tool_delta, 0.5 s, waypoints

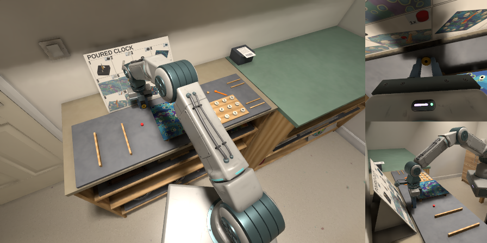R -210 667 602, 0 100 0, 95 0 30, 24. Base. Camera 697, 0 80 59, 100 0 0

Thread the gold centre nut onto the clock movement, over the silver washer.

R499501462500500500491 B500500500
